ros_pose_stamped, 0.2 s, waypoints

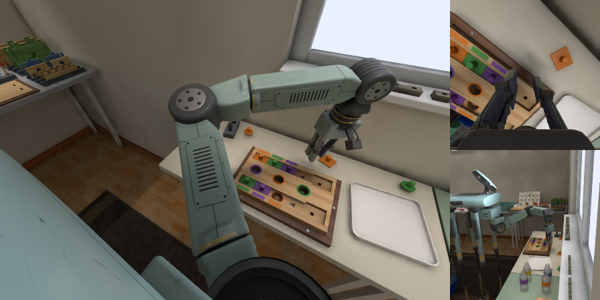R 698 3 98, 7 7 -100, 65 -76 -1, 28. Base. Camera 223 43 513, 58 37 -73, 54 -84 0
pose: {position: {x: 0.6978, y: 0.0027, z: 0.0978}, orientation: {x: -0.937, y: -0.347, z: -0.043, w: 0.021}}
gripper: {position: 0.0278}
base: {forward: 0.0000, left: 0.0000, turn_left: 0.000}

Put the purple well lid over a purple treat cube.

pose: {position: {x: 0.7437, y: -0.0254, z: 0.0969}, orientation: {x: -0.958, y: -0.277, z: -0.065, w: 0.018}}
